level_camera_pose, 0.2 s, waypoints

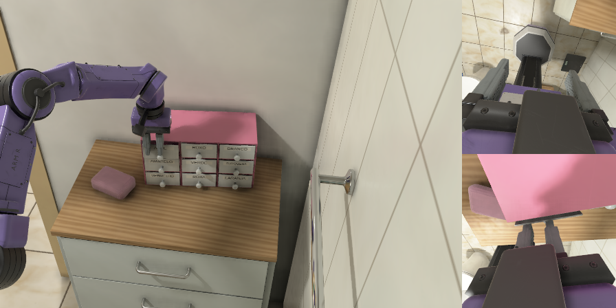R -167 857 965, 0 100 0, 100 0 0, 22. L -575 618 788, 0 100 0, 99 0 -11, 94. Camera 1020, 3 67 74, 100 -4 0
R458714491500600500600500500022 L356654447500600500599500489094

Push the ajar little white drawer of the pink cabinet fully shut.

R458714493500600500600500500022
